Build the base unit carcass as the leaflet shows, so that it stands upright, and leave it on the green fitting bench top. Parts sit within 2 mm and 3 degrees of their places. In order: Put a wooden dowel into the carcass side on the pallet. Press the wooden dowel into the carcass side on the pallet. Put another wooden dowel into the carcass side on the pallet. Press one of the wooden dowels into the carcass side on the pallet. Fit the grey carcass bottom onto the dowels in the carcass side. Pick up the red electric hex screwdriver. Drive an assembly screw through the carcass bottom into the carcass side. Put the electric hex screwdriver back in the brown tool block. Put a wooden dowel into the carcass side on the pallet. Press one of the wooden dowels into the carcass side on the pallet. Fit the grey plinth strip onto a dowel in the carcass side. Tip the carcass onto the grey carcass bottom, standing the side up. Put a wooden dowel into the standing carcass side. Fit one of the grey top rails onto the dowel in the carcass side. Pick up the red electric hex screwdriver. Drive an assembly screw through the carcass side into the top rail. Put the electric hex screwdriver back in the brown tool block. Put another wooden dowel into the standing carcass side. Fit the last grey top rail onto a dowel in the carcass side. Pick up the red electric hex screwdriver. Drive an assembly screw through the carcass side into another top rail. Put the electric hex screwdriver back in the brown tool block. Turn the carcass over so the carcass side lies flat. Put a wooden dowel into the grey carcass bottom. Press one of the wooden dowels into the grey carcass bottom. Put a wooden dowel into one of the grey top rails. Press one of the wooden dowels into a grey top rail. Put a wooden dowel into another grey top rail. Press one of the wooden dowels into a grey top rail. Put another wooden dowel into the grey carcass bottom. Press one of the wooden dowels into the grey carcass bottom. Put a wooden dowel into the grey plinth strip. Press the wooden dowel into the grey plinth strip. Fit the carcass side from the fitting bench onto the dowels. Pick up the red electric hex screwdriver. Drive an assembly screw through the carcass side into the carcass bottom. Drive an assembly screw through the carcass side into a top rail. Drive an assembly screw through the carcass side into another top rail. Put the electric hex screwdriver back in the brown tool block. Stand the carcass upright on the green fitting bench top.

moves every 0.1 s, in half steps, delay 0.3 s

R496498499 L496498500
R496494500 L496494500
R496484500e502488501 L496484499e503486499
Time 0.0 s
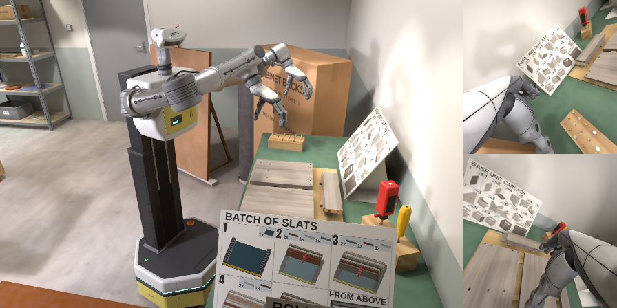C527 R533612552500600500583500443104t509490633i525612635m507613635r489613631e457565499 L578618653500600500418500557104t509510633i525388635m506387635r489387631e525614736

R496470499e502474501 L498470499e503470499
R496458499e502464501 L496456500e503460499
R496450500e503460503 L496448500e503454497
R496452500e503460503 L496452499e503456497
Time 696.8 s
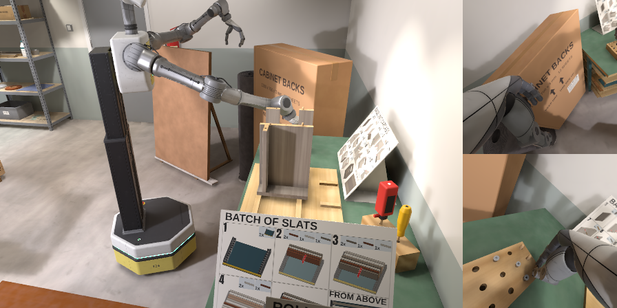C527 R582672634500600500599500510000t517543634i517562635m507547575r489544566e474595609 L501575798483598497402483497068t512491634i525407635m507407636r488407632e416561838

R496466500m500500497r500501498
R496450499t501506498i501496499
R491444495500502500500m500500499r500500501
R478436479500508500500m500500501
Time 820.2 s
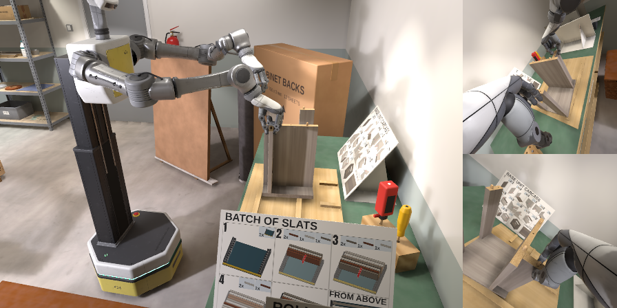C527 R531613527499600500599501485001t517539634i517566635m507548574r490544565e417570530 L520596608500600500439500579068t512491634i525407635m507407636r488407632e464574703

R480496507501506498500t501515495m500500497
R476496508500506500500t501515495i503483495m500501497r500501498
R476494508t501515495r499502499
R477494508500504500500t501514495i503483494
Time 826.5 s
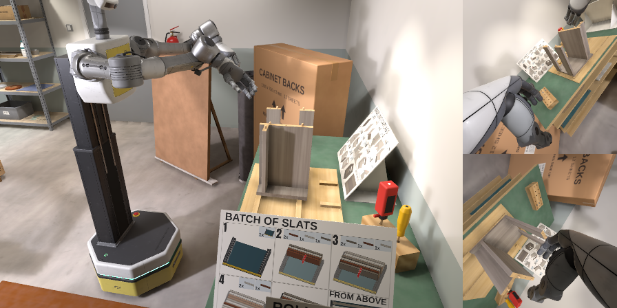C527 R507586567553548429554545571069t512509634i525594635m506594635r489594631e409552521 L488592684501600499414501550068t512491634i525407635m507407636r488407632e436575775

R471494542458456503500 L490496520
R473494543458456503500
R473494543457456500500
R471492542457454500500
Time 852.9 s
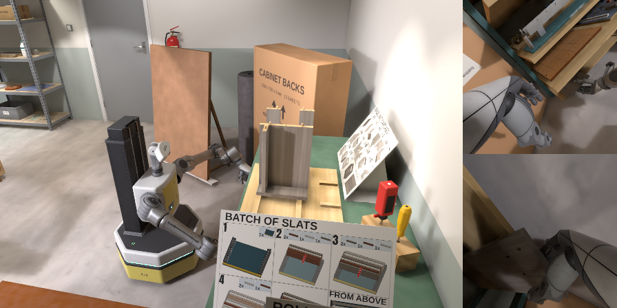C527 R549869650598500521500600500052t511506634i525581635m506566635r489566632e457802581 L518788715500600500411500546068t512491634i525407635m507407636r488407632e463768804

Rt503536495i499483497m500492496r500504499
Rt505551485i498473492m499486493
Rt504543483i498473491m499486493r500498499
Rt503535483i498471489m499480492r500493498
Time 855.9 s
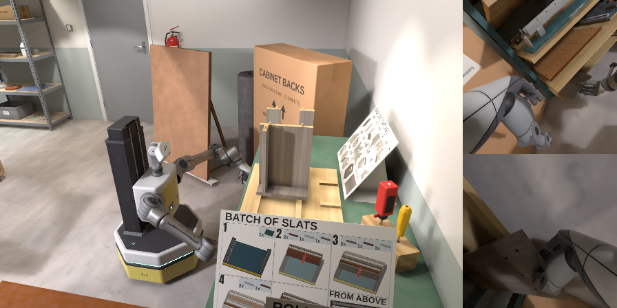C527 R545869651598500521500600500012t516533632i524562633m507560637r489561631e456803579 L518789715500600500411500546068t512491634i525407635m507407636r488407632e463768804

Rt499513497m499486495
Rt499513497i500495499
Rt499514496r500499500
Rt499514496i500497499m499488495
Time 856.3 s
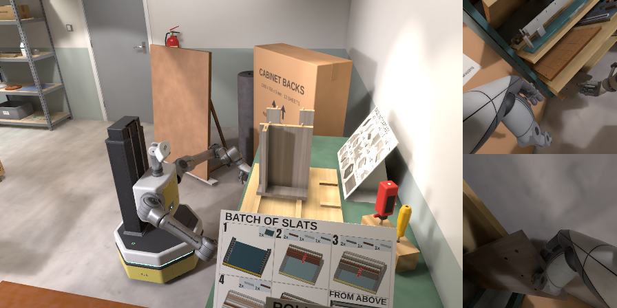C527 R544869651598500521500600500011t516531633i524559634m507559638r489560631e457802579 L518789715500600500411500546068t512491634i525407635m507407636r488407632e463769804

Rt499514496
Rt499510497i500498499m500491496
Rt500503499i500499499m500497498
Rt500499500i500500499m500500499r500501500
Ri500501500m500501500
Rt500499500r500501500
Rt500499500i500501500m500500499r500501500
Rt499497500i500502500m499502499r500503500
Rt499494501i500507501m499505498r500508499
Rt499495501i500509501m499507497r500509499
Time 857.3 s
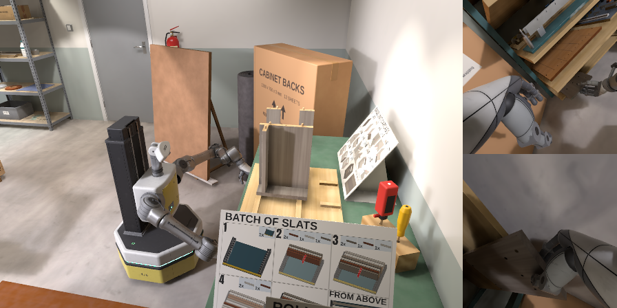C527 R544869651598500521500600500015t515530633i525562634m507561639r489562631e457802579 L518789715500600500411500546068t512491634i525407635m507407636r488407632e463769804

Rt500498501i500509501m500509496r500511500
Ri500504501m500508498r500505501
Rt500502500m501504500r500501501
Rt500503500i500499500m501500501
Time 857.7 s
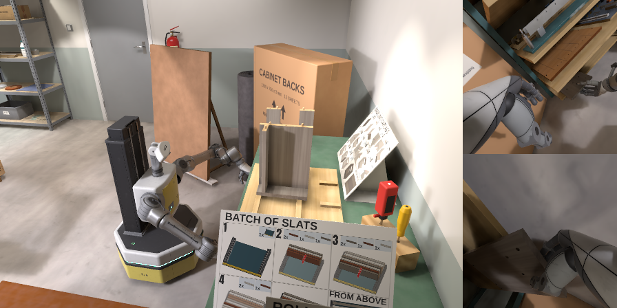C527 R544869651598500521500600500028t514525634i525570635m506568636r489570630e457802579 L518788715500600500411500546068t512491634i525407635m507407636r488407632e463769804

hold
Rt500503500
R503498499m500499500
R505498498t500501500
R505498498
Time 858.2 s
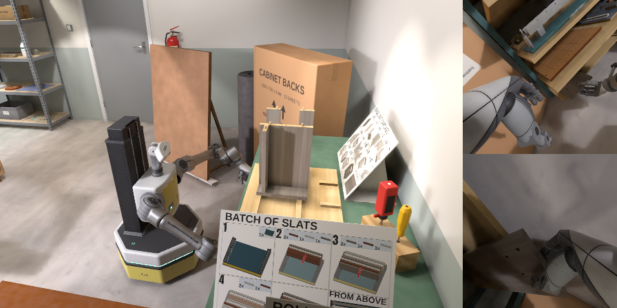C527 R544869651598500521500600500029t515528634i525572635m507573635r489573632e457802579 L518789715500600500411500546068t512491634i525407635m507407636r488407632e463769804

R504498500
hold
hold
hold
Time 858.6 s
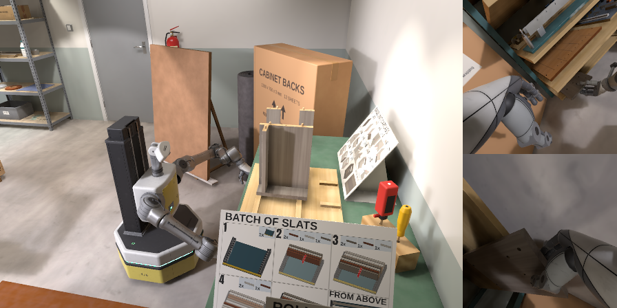C527 R545869651598500521500600500027t515529634i525572635m507572635r489573632e457802580 L518789715500600500411500546068t512491634i525407635m507407636r488407632e463769804

Rt500503500i500497500m500496500r500496500
Rt501504500i500495500m500495500r500495500
Rt501504500m500495500r500494500
Rt501504500i500495500m500495500r500494500
Rt501504500i500495500m500495500r500494500
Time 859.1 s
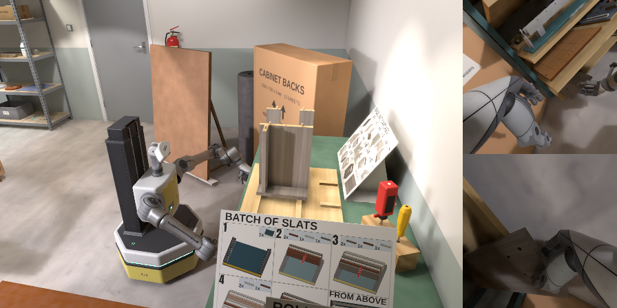C527 R545869651598500521500600500022t515531634i525570635m507569635r489570632e457802580 L518788715500600500411500546068t512491634i525407635m507407636r488407632e463769804

Ri500495500m500495500r500494500
Rt500499500m499500500r500499500
R501496498t502519493i499490496m499494497r500496498
Rt505538482i497480490m499489494r500493497
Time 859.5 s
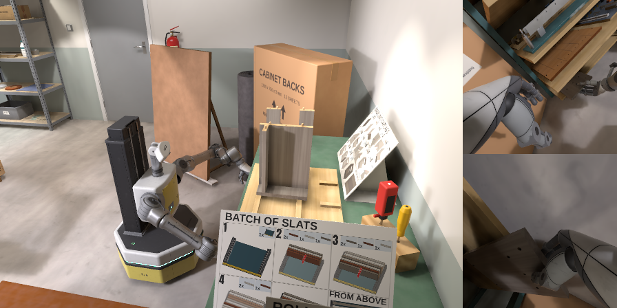C527 R545869651598500521500600500014t516534634i525564636m507564636r489564632e457802580 L518789715500600500411500546068t512491634i525407635m507407636r488407632e463769804

Rt507550470i496472485m499484492r500491496
Rt507548471
Rt507547471i496472485m500484492
Rt507547471
Rt506547471
Rt506547471
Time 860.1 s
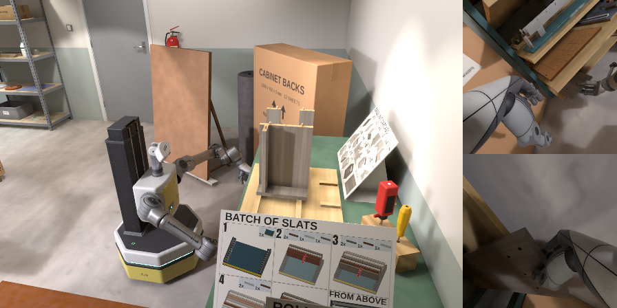C527 R545869651598500521500600500009t517538633i524563635m505564635r488564631e457802580 L518788715500600500411500546068t512491634i525407635m507407636r488407632e463769804

Rt506547471
Rt506547471
Rt506547471
Rt506547471
Rt506547471
Rt506547471
R483496504t506547471
R455494511t506547472
R433492517500500496500t506547472
R422488519499500491500t506547471
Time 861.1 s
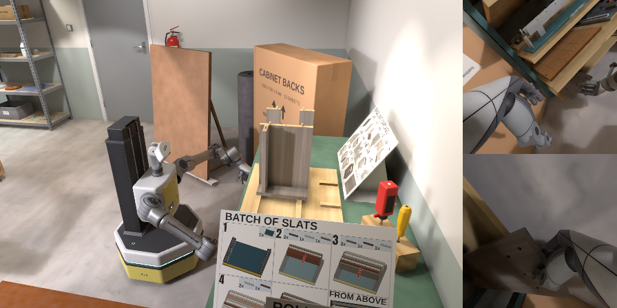C527 R545869651598500521500600500009t517538633i525563635m507564635r488564631e457802579 L518789715500600500411500546068t512491634i525407635m507407636r488407632e463769804

R419484522498500484500t506547471
R417482521496500477500t506547471
R428480519495500474500t506547472
R447482514496500477500t506547471m499486493r500494498
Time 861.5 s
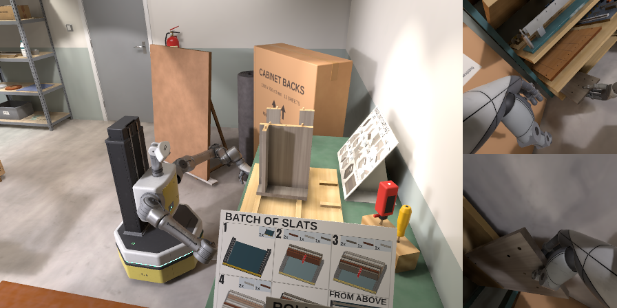C527 R530868654598497522503600499009t517538633i525563635m507563635r488563631e453806576 L518789715500600500411500546068t512491634i525407635m507407636r488407632e463769804

R469486509498500484500t506548471i496472486m499486494r500496499
R487492506t506548470
R497496501t506548470r501495498
Rt506548470
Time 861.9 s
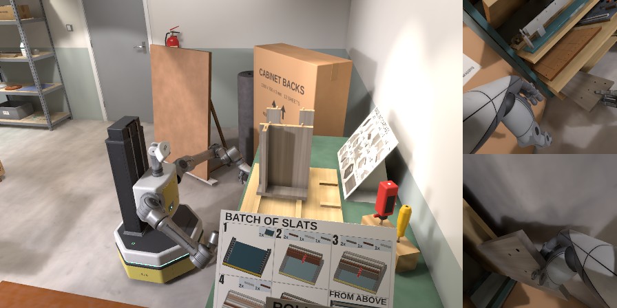C527 R516864658596484522518598496010t516537634i524563634m507562634r488561630e449812576 L518789715500600500411500546068t512491634i525407635m507407636r488407632e463769804

Rt506548471
Rt506548471
Rt506548470
Rt506549470 B494499500
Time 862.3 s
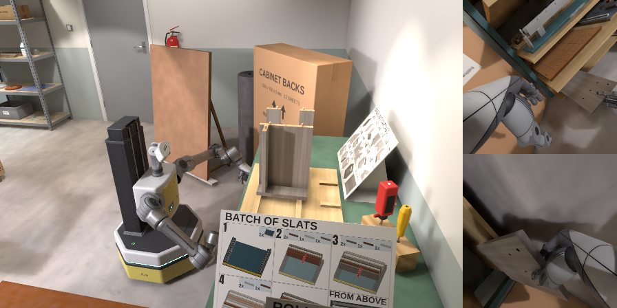C527 R515864658596483522518598496010t516537634i524563634m507563634r489561630e449812576 L518789715500600500411500546068t512491634i525407635m507407636r488407632e463769804

Rt506548470 B484497500
Rt506548470r500496499 B472494500
Rt506548470 B462492499
Rt506549470 B453491499
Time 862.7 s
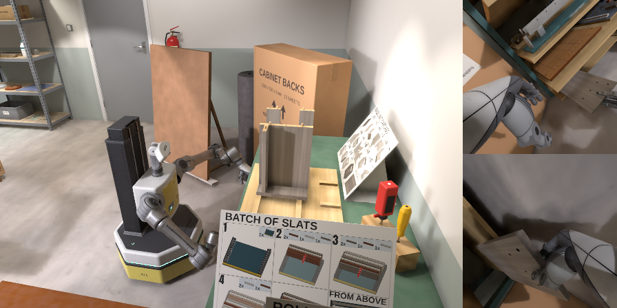C527 R513864658596483522518598496010t516537634i524563634m507563634r489561630e446812576 L517789715500600500411500546068t512491634i525407635m507407636r488407632e460768805

R500496500500500494500t506549470r500495498 B446489499
Rt506549470 B441488499
Rt506549470 B438488499
R500496500498500495500t506548470 B437488500
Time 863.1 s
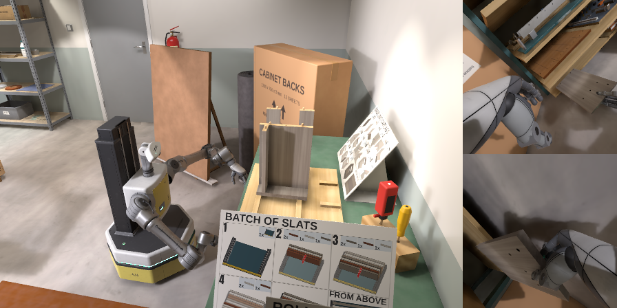C527 R495864658596483522519598496010t516537634i524563635m507563634r489561631e425813576 L498788716500600500412500547068t512491634i525407635m507407636r488407632e440768805

Rt506549470 B438487500
Rt506549470 B442488499
Rt506549470 B447490499
Rt505549470 B455491500
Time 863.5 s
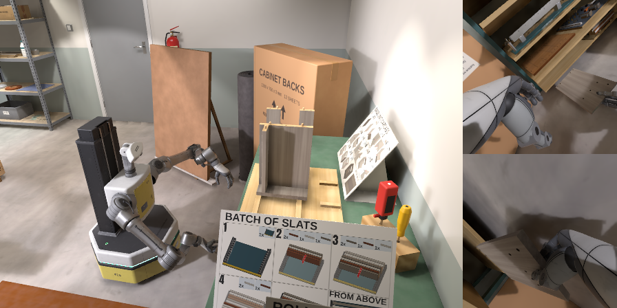C527 R467864659596481522520598495010t516537634i524563634m507562634r489560630e397813577 L470788716500600500412500547068t512491634i525407635m507407636r488407632e412769805

Rt505549470 B464493500
Rt505549470m499487494 B475495499
Rt505549470 B486497499
Rt505549470r500496499
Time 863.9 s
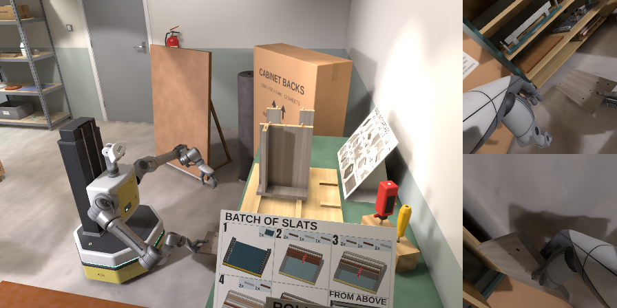C527 R444864659596481522520598495010t516537634i524563634m507562634r489560630e376813578 L448788716500600500412500547068t512491634i525407635m507407636r488407632e392769806

Rt505549470
Rt505549470
Rt505549470r500495498
Rt505549470
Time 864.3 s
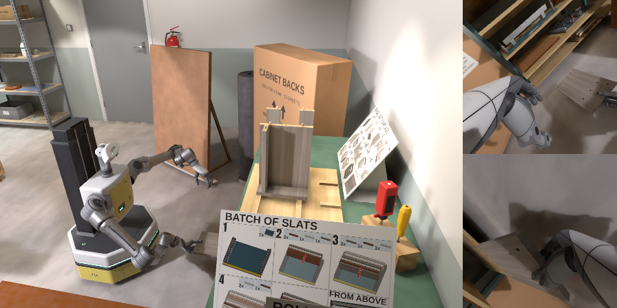C527 R439864659596482521520598495010t516537634i524563635m506562634r489561631e372813578 L443789716500600500412500547068t512491634i525407635m507407636r488407632e388769805

Rt505549470
Rt505549470
Rt505549470
Rt505549470m500487495
Rt505549470
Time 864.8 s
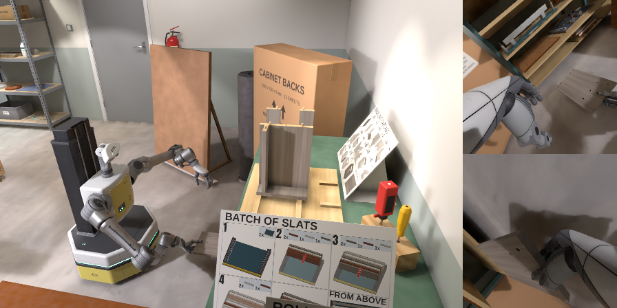C527 R439864659596481521520598495010t516537634i524563635m506562634r488560630e372813577 L443789716500600500412500547068t512491634i525407635m507407636r488407632e388769806

Rt505549470 L498496499
R500490500t505549470 L498492499
R500484500t505549470e500488500 L498486499e501490498
R500476500t505549470r501496499e499478502 L498478499e500482500
R500472500t504549470e499474502 L498472499e501476498
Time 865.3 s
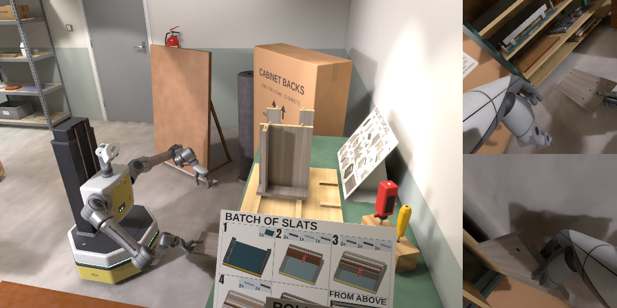C527 R439864659596482521520598495010t516537634i524563635m507563635r488560630e372813577 L443788716500600500412500547068t512491634i525407635m507407636r488407632e388768805

R500468500t505549469e497472501 L500468500e501472498
R500460500t504549469r500495498e498466499 L500462500e501466498
R500452500t504549470e500460500 L498456499e501460498
R500448500t504549469e501458498 L498450499e503456499
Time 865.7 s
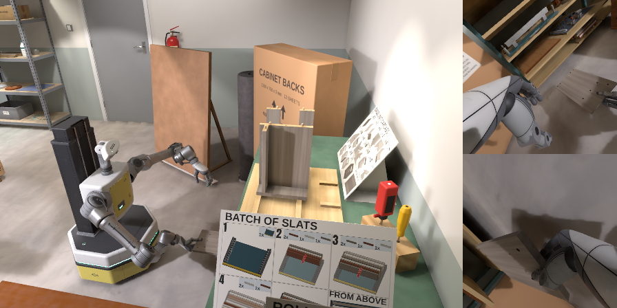C527 R439858659596482521520598495010t516537634i524563635m507563635r489561631e372807577 L443782716500600500412500547068t512491634i525407635m507407636r488407632e388763805

R500446500t504549470e501458498 L498446499e503456497
R500450500t504549469e499460497 L498450499e503460497
R500456500t504549470e498462499 L498458499e501462498
R500456500t504549469e498462499 L498458499e501462498
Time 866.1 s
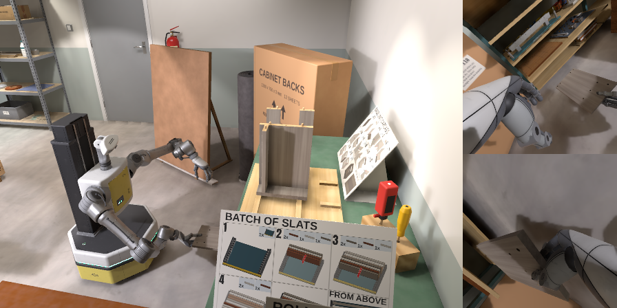C527 R439848659596482521520598495010t516537634i524563635m507563635r489560631e373797577 L443772716500600500412500547068t512491634i525407635m507407636r488407632e388753805

R500454500t504549469e500462500 L498456499e503462499
R500456500t504549469e500464500 L498458499e503464499
R500462500t504549469e497466501 L498462499e501466498
R500458500t504549469e497462501 L498460499e501462498
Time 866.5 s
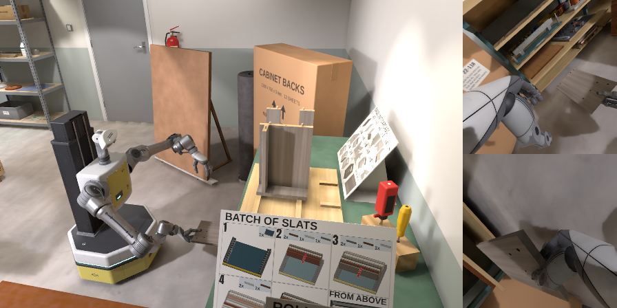C527 R439838659596482521520598495010t516537634i524563634m507563635r489560631e373788577 L443763716500600500412500547068t512491634i525407635m507407636r488407632e389744805

R497454501t504549469e499460502 L498456499e501460498
R498456499t504549469e500462500 L498456499e501462498
R500458500t504549469e498464499 L498460499e503464499
R500458500t504549469e497464501 L498460499e501464498
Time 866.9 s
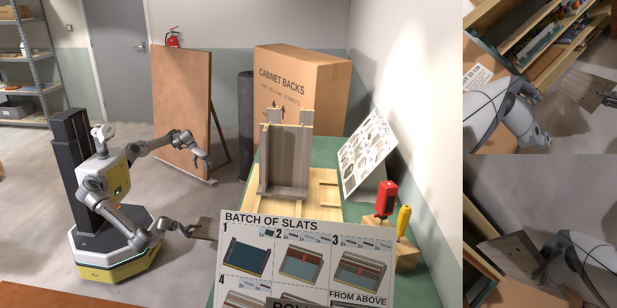C527 R439830659596481521520598495010t516537634i524563634m507563635r489560631e373779577 L443754716500600500412500547068t512491634i525407635m507407636r488407632e388735805

R500454500t504549469e499460502 L498456499e503462499
R500454500t504549469e500460500 L498456499e503462499
R500456500t504549469e500462500 L498458499e503462499
R498458499t504549469e498464499 L498458499e503464499
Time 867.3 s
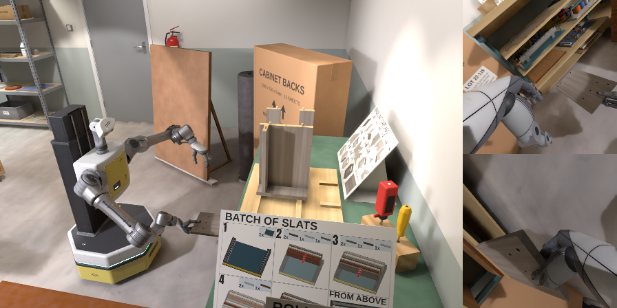C527 R439821659596482521520598495010t516537634i524563635m507563635r489560631e373770577 L443745716500600500412500547068t512491634i525407635m507407636r488407632e388726805

R498458499t504549469r500496499e498464499 L498458499e503464499
R500456500t504549469e497464501 L498458499e503464499
R500458500t504549469e499462502 L498460499e501462498
R500458500t504549469r500495498e499462502 L496460499e501462498
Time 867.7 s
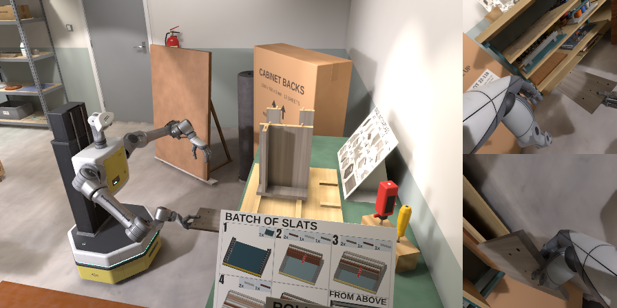C527 R439812659596482521520598495010t516537634i524563635m507563635r489560631e373762577 L443736716500600500412500547068t512491634i525407635m507407636r488407632e388717805

R500454500t504549469e500462500 L496456499e503462499
R500458500t504549469e498464499 L498460499e503466499
R498458499t504549469e498462499 L498460499e503464499
R498458499t504549469i496473487e499462502 L498458499e503462499
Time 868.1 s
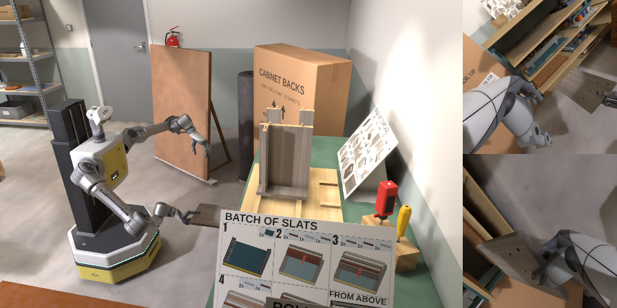C527 R439803659596482521520598495010t516537634i524563635m507563635r489560631e373753577 L443728716500600500412500547068t512491634i525407635m507407636r488407632e388709805

R500454500t504549469e500462500 L498456499e503462499
R500458500t504549469e500464500 L498460499e503464499
R500460500t504549469e497464501 L498462499e503466499
R498456499t504549469i495474487e497462501 L496458499e503462497
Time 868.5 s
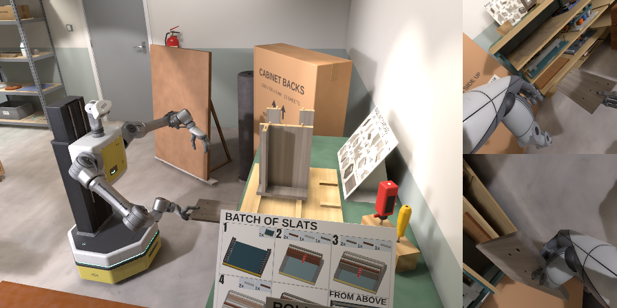C527 R439795659596482522520598495010t516537634i525563635m507563635r489561631e373744577 L443719716500600500412500547068t512491634i525407635m507407636r488407632e388700805

R498454499t504549469e500460500 L496456499e503462499
R498458499t504549469e500462500 L498458499e503464499
R500458500t504549469i496473487e499462502 L498458499e503464497
R500454500t504549469e498460499 L498456499e503460497
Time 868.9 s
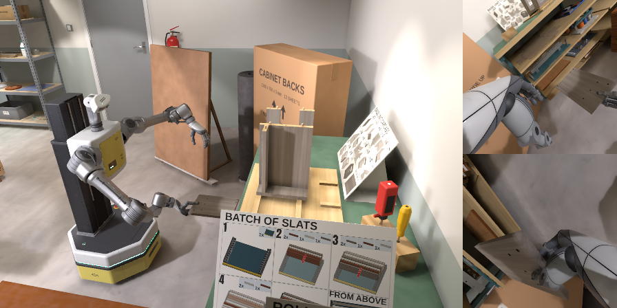C527 R439786659596481521520598495010t516537634i525563635m507563635r489561631e373735577 L443711716500600500412500547068t512491634i525407635m507407636r488407632e388691806

R498452499t504549469e498460499 L496456499e503460499
R498456499t504549469e498462499 L496458499e503462499
R500458500t504549469e499462502 L498458499e503464499
R500458500t504549469e499462502 L498460499e503464499
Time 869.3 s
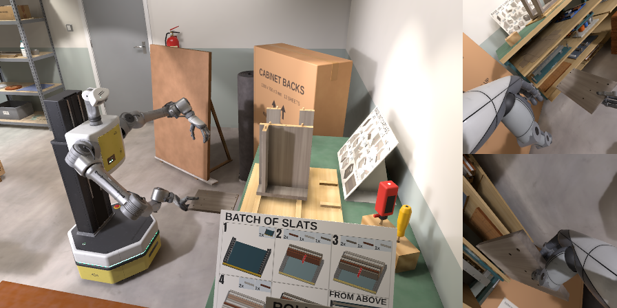C527 R439777659596482522520598495010t516537634i524563635m507563635r489561631e373726577 L443701716500600500412500547068t512491634i525407635m507407636r488407632e388682806

R498460499t503549469e497464501 L498464499e501466498
R498468499t503549469e497468503 L496470499e501470498
R500474500t503549469e499474504 L496474499e501476498
R500480500t503549469e499486502 L498482499e503486499
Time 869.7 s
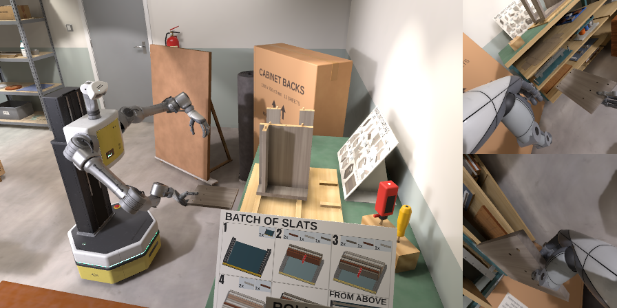C527 R439769659596481521520598495010t516537634i524563635m507563635r489561631e372718577 L443693716500600500412500547068t512491634i525407635m507407636r488407632e388674806

R498486499t503549469e498494499 L499488497e503494497
Rt503549469
Rt503549469
Rt503549469
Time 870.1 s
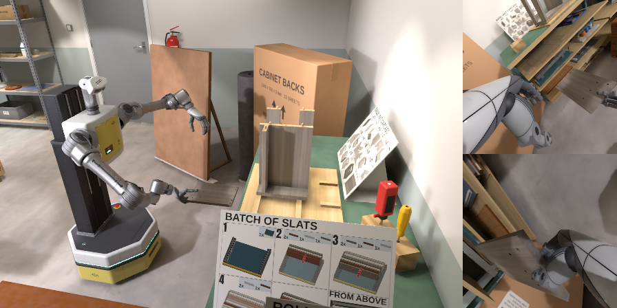C527 R439765659596482521520598495010t516537634i524563635m507563635r489561631e372714577 L443690716500600500412500547068t512491634i525407635m507407636r488407632e388670806

Rt503549469r500496499
Rt503549469
Rt503549469
R500490500t503549469r500495498 L496492499
R500484500t503549469e500488500 L498486499e503490499
R498478499t503549469e500480500 L498478499e501482498
